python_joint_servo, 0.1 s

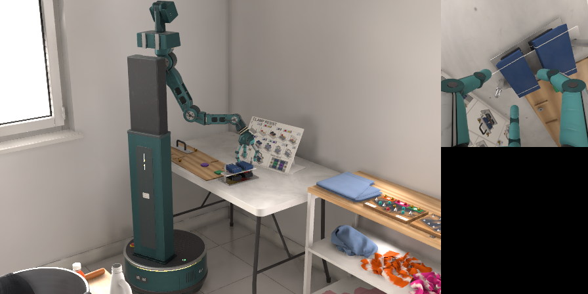R joints 72 20 74 -11 -54 -163, 213 -461 125, 0 0 -100, -7 100 0, 91, tips 0 -54 152, 47 27 153, -47 27 152. Torso joints 793. Base. Camera -2678 -1930 1288, 82 47 -32, 49 -87 0
arm.servo_j([1.254, 0.341, 1.283, -0.193, -0.949, -2.838])
arm.gripper.move(0.091)
arm.move_thumb(0.000, -0.054, 0.152)
arm.move_index(0.047, 0.027, 0.153)
arm.move_middle(-0.047, 0.027, 0.152)
torso.move(0.793)
base.move(0.000, 0.000, 0.000)

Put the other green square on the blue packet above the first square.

arm.servo_j([1.246, 0.274, 1.390, -0.194, -0.989, -2.838])
arm.gripper.move(0.073)
arm.move_thumb(0.000, -0.042, 0.152)
arm.move_index(0.037, 0.021, 0.153)
arm.move_middle(-0.037, 0.021, 0.152)
